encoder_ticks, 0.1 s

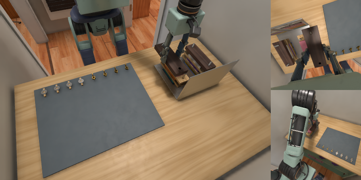R joints -1 37 23 93 -18 53 31, 537 159 189, 0 -1 -100, -1 -100 1, 55. Torso joints 411. Base. Camera 862 -169 605, -47 26 -84, 41 91 5
2038,2472,2314,3109,1841,2653,2405,55,411,0,0,2048

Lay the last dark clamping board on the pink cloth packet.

1990,2481,2328,3092,1834,2665,2465,44,411,0,0,2048
